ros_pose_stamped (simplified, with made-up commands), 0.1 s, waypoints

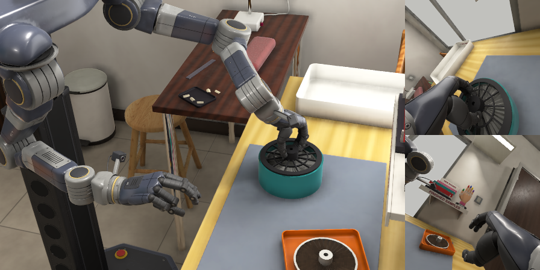R 425 -236 181, 81 14 -57, 58 -5 81, 50, tips 14 14 124, 24 79 126, 6 79 125, -10 40 66, -21 39 60. L 570 116 109, 1 0 -100, -52 -86 -1, 32, tips 16 -22 124, 24 -69 125, 6 -68 125, -10 -41 58, -21 -41 52. Base. Camera 817 -1032 972, -33 75 -57, 93 36 -6
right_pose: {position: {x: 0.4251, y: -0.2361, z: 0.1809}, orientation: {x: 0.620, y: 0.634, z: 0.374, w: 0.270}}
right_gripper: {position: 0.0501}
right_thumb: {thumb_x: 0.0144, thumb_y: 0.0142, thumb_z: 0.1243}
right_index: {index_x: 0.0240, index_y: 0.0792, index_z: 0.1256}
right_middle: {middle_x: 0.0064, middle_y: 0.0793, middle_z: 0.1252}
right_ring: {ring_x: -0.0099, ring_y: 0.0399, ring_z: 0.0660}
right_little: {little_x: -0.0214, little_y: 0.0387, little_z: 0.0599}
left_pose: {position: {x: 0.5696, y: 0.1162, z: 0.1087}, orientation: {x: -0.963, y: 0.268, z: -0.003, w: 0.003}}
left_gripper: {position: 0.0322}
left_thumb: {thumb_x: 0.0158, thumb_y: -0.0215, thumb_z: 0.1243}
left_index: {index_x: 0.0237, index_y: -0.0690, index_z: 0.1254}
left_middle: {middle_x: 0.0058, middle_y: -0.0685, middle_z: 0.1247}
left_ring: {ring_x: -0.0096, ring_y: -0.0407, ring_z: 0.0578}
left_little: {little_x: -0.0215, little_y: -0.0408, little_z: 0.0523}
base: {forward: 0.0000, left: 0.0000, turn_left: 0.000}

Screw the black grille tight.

right_pose: {position: {x: 0.4270, y: -0.2353, z: 0.1806}, orientation: {x: 0.620, y: 0.637, z: 0.373, w: 0.266}}
right_gripper: {position: 0.0498}
right_thumb: {thumb_x: 0.0145, thumb_y: 0.0143, thumb_z: 0.1243}
right_index: {index_x: 0.0240, index_y: 0.0785, index_z: 0.1255}
right_ring: {ring_x: -0.0099, ring_y: 0.0398, ring_z: 0.0660}
right_little: {little_x: -0.0214, little_y: 0.0387, little_z: 0.0597}
left_pose: {position: {x: 0.5690, y: 0.1153, z: 0.0998}, orientation: {x: -0.883, y: 0.469, z: 0.000, w: -0.001}}
left_gripper: {position: 0.0177}
left_thumb: {thumb_x: 0.0170, thumb_y: -0.0396, thumb_z: 0.1203}
left_index: {index_x: 0.0227, index_y: -0.0606, index_z: 0.1237}
left_middle: {middle_x: 0.0059, middle_y: -0.0596, middle_z: 0.1228}
left_ring: {ring_x: -0.0097, ring_y: -0.0409, ring_z: 0.0576}
left_little: {little_x: -0.0210, little_y: -0.0404, little_z: 0.0527}
base: {forward: -0.0003, left: -0.0001, turn_left: 0.000}
